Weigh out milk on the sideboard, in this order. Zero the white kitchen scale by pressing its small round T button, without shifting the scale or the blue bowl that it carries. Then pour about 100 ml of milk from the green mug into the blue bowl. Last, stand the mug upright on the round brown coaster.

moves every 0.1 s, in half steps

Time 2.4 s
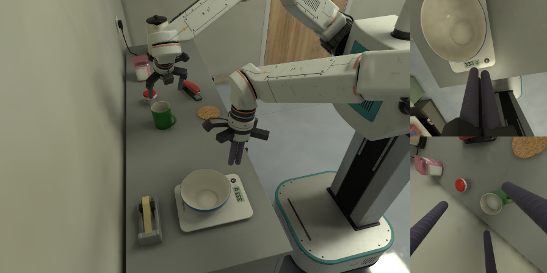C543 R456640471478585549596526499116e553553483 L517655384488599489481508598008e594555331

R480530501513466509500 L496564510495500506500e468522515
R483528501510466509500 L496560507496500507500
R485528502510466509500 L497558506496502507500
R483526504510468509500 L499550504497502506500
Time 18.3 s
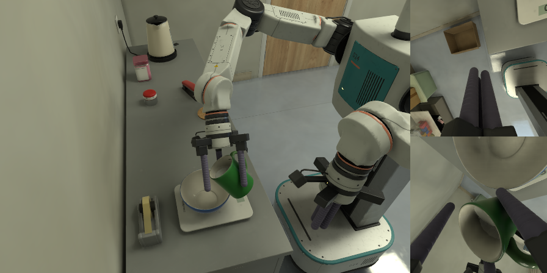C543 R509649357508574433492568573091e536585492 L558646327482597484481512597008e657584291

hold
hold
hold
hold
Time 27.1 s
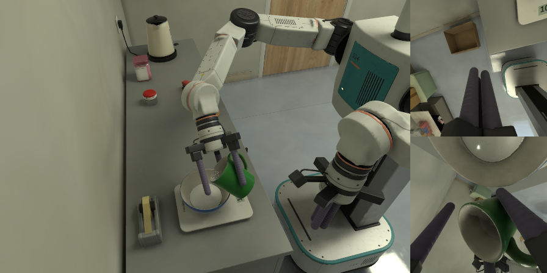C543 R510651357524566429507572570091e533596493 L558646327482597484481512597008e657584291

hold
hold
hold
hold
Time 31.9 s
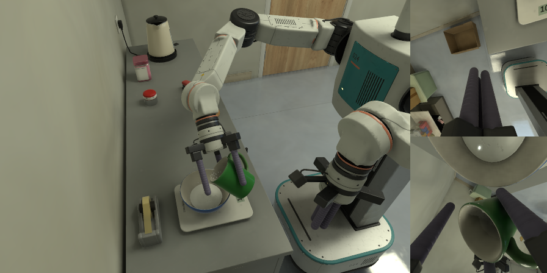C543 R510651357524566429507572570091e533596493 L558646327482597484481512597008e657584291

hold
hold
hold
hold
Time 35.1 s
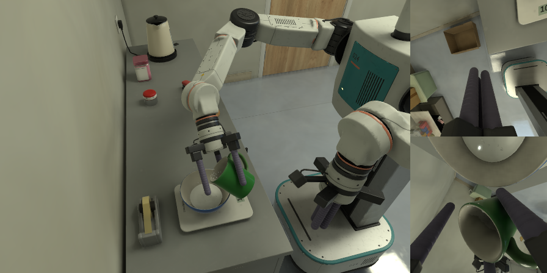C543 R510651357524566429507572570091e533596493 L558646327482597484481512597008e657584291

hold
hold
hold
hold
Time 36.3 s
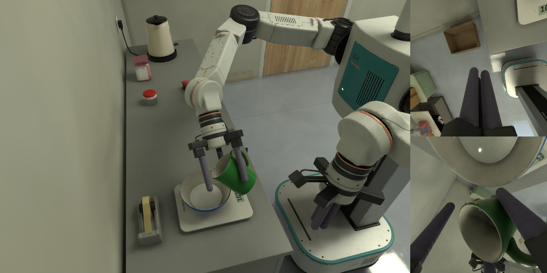C543 R511650361522568430504571570091e534593497 L558646327482597484481512598008e657584291

R496494585505500518500
R494496599507500522500
R491496607506500524500
R488498610507500525500
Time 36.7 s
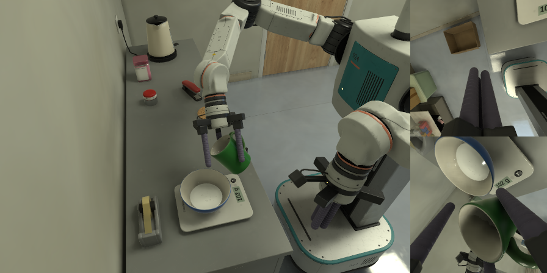C543 R510650379511573432495569572091e537586516 L558646327482597484481512598008e657584291

R485498613507498525500 L501498501
R484498611508498524500e537470581
R484502611510500525500
R482502610509500526500
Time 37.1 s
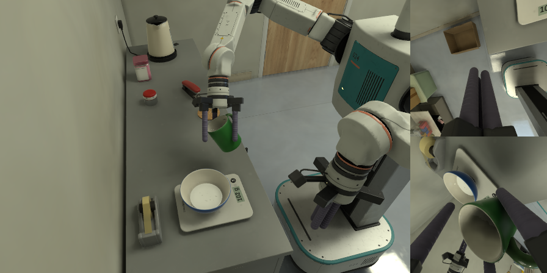C543 R506650405494577436480562576091e546579535 L558646327482597484481512598008e657584291

R482502610509500526500
R481502612509500526500
R481504612509500526500
R479506610507500525500
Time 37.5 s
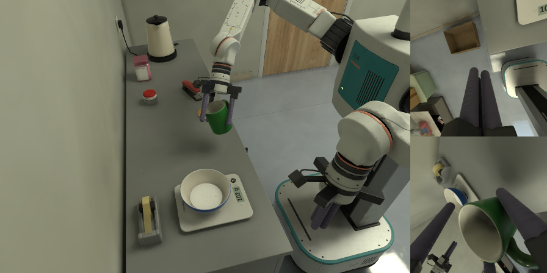C543 R502651426480577440469553579091e558579553 L558646327482597484481512598008e657584291

R479508610507502525500
R479510610507502525500
R481512609507500522500
R481516609507500519500
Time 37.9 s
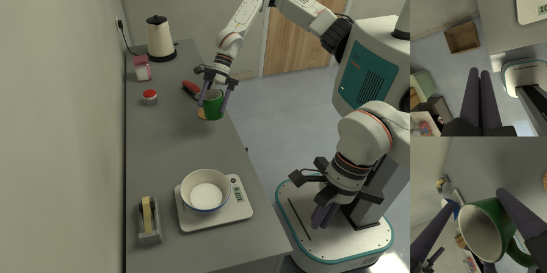C543 R497654453464574443459542581091e573587570 L558646327482597484481512598008e657584291

R482524607505502515500
R486534603505500510500
R489546587
R492552566
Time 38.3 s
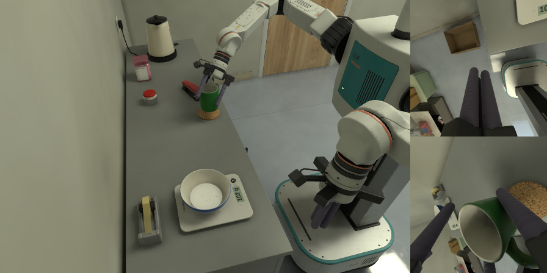C543 R494660472458572445455536582091e586600581 L558646327482597484481512597008e657584291

R495550539
R498540517
R502528507
R503516503
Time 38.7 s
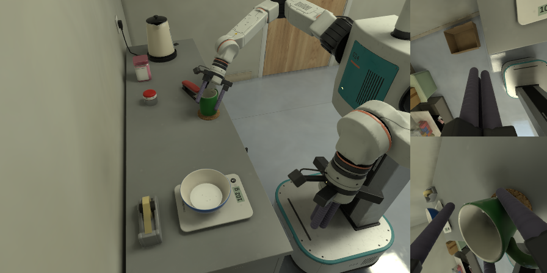C543 R493671479458572445456536582091e588603582 L558646327482597484481512597008e657584291

R503506503
hold
hold
hold
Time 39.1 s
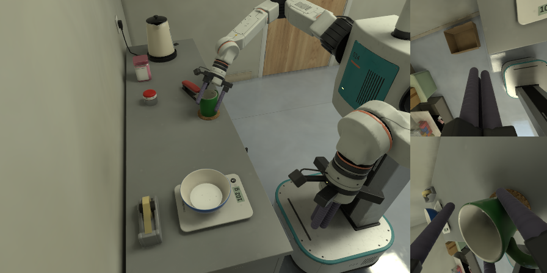C543 R493672479458572445456536582091e588604582 L558646327482597484481512597008e657584291

hold
hold
hold
hold
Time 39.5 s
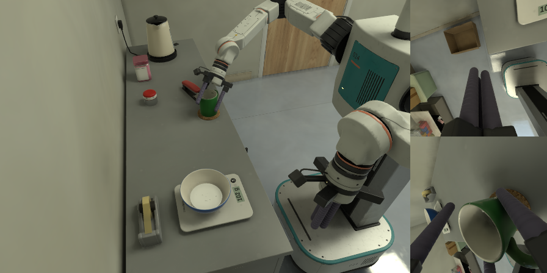C543 R493672479458572446456536582091e588604582 L558646327482597484481512597008e657584291

hold
hold
hold
hold
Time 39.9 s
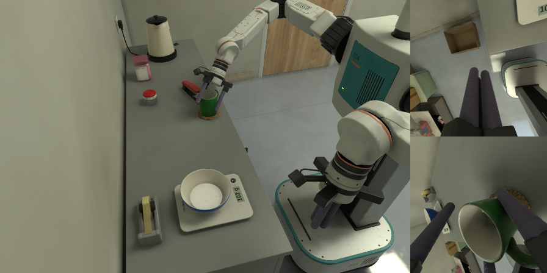C543 R493672479458573446456536582091e588604582 L558646327482597484481512597008e657584291

hold
hold
hold
hold
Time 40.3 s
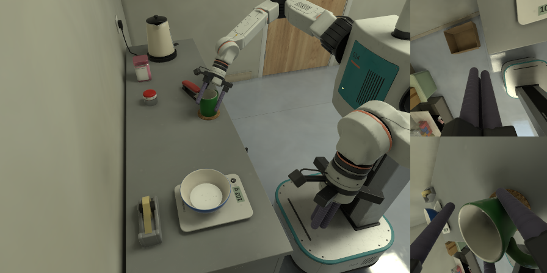C543 R493672480458573446456536582091e588603582 L558646327482597484481512597008e657584291

hold
hold
hold
hold
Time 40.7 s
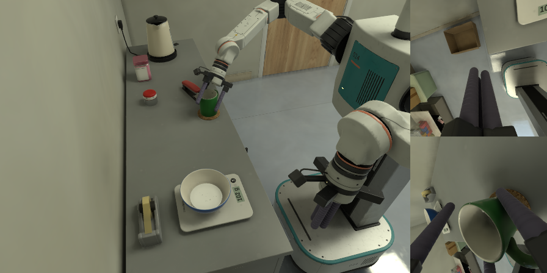C543 R493672480458573446456536582091e588603582 L558646327482597484481512597008e657584291

hold
hold
hold
hold
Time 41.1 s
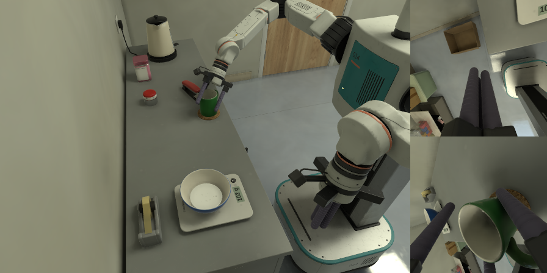C543 R493672480458573446456536582091e588603582 L558646327482597484481512597008e657584291

hold
hold
hold
hold
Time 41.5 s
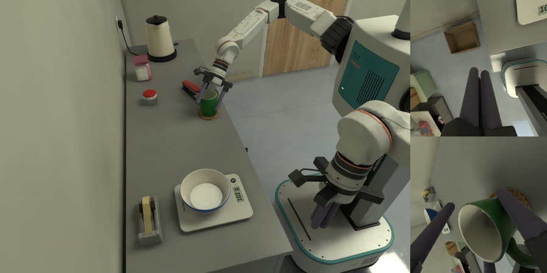C543 R493672480458573446456536582091e588603582 L558646327482597484481512597008e657584291

hold
hold
hold
R501496501
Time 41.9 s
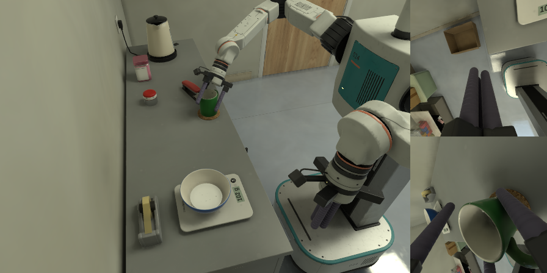C543 R493672480458573446456536582091e588603582 L558646327482597484481512597008e657584291

hold
hold
hold
hold
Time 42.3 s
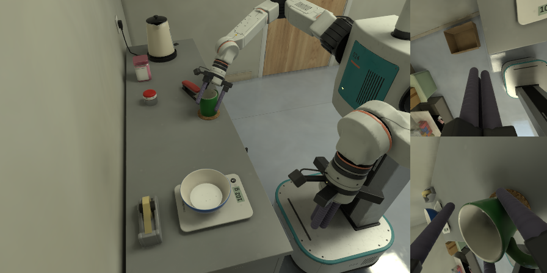C543 R493672480458573446456536582091e588604582 L558646327482597484481512597008e657584291

hold
hold
hold
R503498500500500500525
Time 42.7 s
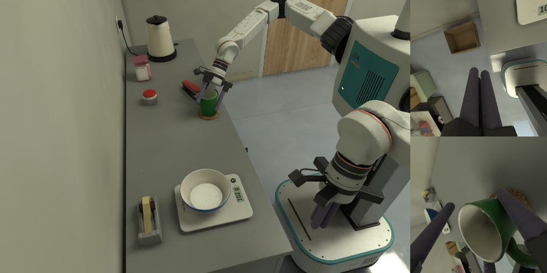C543 R493672480458573446456536582091e588604582 L558646327482597484481512597008e657584291

hold
hold
hold
hold
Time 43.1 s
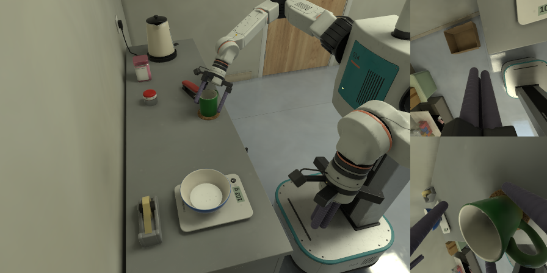C543 R493672480458573446456536582116e588604582 L558646327482597484481512597008e657584291

hold
R501496501
R504490504
R509480508
